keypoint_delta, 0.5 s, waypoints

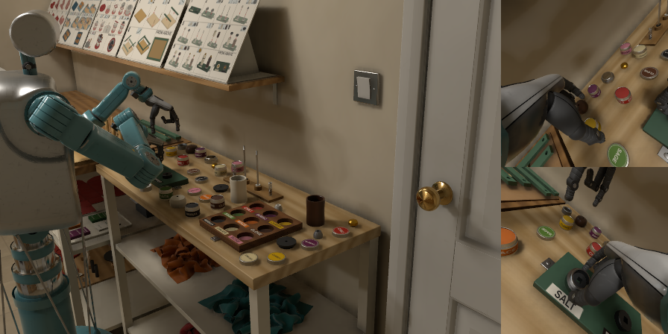R -381 618 1792, -10 99 11, 74 0 67, 33, tips 15 13 124, 15 77 125, 6 45 62. L -350 534 1949, 4 99 -14, -96 -1 -28, 53, tips 15 0 124, 16 -94 125, 6 -43 75. Base. Camera 656, -1 34 94, 100 4 0

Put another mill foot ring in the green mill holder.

R542451469493499491505500508t500494500i500508500m500499509 L500500500505500501495500498t500497500i499503500m500500500
